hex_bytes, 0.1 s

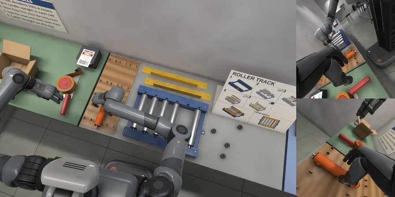R -264 1139 400, 0 100 -1, -96 0 29, 47, tips 17 15 123, 26 78 124, 6 78 125, -13 40 67. L -489 1012 390, 0 100 1, -98 0 21, 43, tips 17 -17 124, 26 -76 125, 6 -76 125, -13 -40 66. Base. Camera 1221, -1 93 36, 100 1 0

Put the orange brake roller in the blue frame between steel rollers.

80080880B80080080082A8008008008008008008008008008008008008008008008008008008DA800800800800800800800800800800800800800800800
